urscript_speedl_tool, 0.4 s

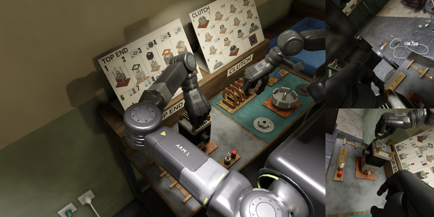R 286 697 715, 0 100 0, -99 0 -15, 13, tips 15 27 124, 15 67 125, 6 43 74, -10 40 66, -22 40 59. L 45 703 582, 1 100 0, -38 0 93, 1, tips 16 -36 124, 17 -59 125, 6 -45 63, -10 -43 56, -22 -42 51. Base. Camera 1787, -7 72 69, 100 10 0

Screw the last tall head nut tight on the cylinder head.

speedl(in_tool([0.001, -0.001, 0.000, 0.00, 0.00, 0.00]), a=5) # right
rq_move(220) # right
set_thumb([0.000, 0.000, 0.000]) # right
set_index([0.000, 0.000, 0.000]) # right
set_middle([0.000, 0.000, 0.000]) # right
set_ring([0.000, 0.000, 0.000]) # right
set_little([0.000, 0.000, 0.000]) # right
speedl(in_tool([0.000, 0.000, 0.000, 0.00, 0.00, 1.11]), a=5) # left
rq_move(254) # left
set_thumb([0.000, 0.000, 0.000]) # left
set_index([0.000, 0.000, 0.000]) # left
set_middle([0.000, 0.000, 0.000]) # left
set_ring([0.000, 0.000, 0.000]) # left
set_little([0.000, 0.000, 0.000]) # left
set_base([0.000, 0.000, 0.000])
